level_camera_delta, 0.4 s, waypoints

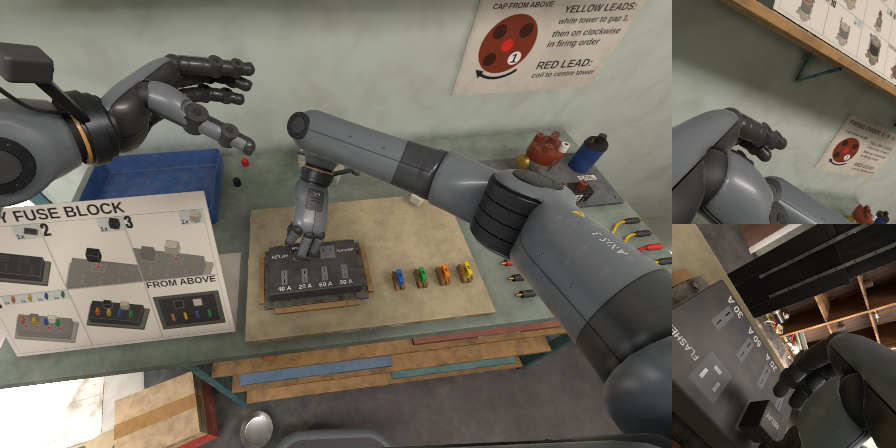R -76 568 376, -44 89 -6, 10 -2 -99, 40, tips 17 18 123, 26 75 125, 6 75 125, -13 41 65. L -108 221 334, 90 40 19, 16 9 -98, 96, tips 17 13 122, 29 -106 123, 6 -107 125, -18 -107 121. Base. Head -2 53. Camera 673, 0 80 60, 100 0 0

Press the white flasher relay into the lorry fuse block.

R547475529500552500506t500497500i500503500m500503500r500500502 L501500500500500500500 B500500500
